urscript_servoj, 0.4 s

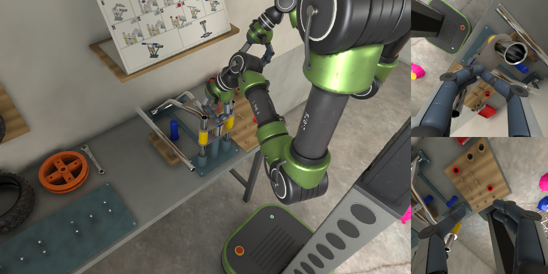R joints -6 -3 122 30 -92 137, 455 -127 304, 0 0 -100, -54 -84 0, 48, tips 0 -33 145, 12 32 146, -12 32 146. L joints -27 -14 120 -32 -83 -128, 396 122 230, -1 0 -100, 88 47 -1, 0, tips 0 11 143, 12 0 144, -12 -11 146. Torso joints 833. Base. Camera -62 656 960, 44 -46 -77, -69 -72 4
servoj([-0.1042, -0.0451, 2.1337, 0.5246, -1.6024, 2.3917]) # right
rq_move(157) # right
set_thumb([0.000, -0.033, 0.145]) # right
set_index([0.012, 0.032, 0.146]) # right
set_middle([-0.012, 0.032, 0.146]) # right
servoj([-0.4742, -0.2368, 2.0944, -0.5534, -1.4458, -2.2263]) # left
rq_move(255) # left
set_thumb([0.000, 0.011, 0.143]) # left
set_index([0.012, 0.000, 0.144]) # left
set_middle([-0.012, -0.011, 0.146]) # left
set_torso([0.833])
set_base([0.000, 0.000, 0.0000])

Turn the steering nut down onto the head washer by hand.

servoj([-0.1038, -0.0432, 2.1316, 0.5247, -1.6026, 2.3913]) # right
set_thumb([0.000, -0.034, 0.145]) # right
servoj([-0.3706, -0.3038, 2.1448, -0.2166, -1.1722, -2.8103]) # left
set_thumb([0.000, 0.012, 0.142]) # left
set_index([0.012, -0.001, 0.144]) # left
set_middle([-0.012, -0.012, 0.146]) # left
set_base([0.000, 0.000, -0.0002])
